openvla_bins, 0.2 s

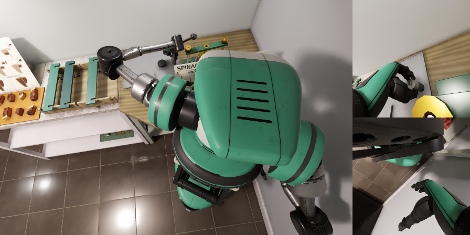R 427 284 926, 27 96 6, 4 -7 100, 96, tips 15 -12 123, 21 106 124, 4 106 125, -13 107 122, -28 104 102. L -16 -366 1088, 8 39 92, 50 78 -38, 25, tips 15 -26 124, 24 -66 125, 6 -66 126, -10 -40 66, -21 -39 59. Base. Camera 1778, -8 -40 -91

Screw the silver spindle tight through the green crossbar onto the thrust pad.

128 128 128 128 128 128 255 128 128 128 128 128 128 128 128 128 128 128 128 128 128 128 128 128 128 128 128 128 54 128 127 127 128 128 128 128 128 127 128 128 128 128 128 128 128 128 128
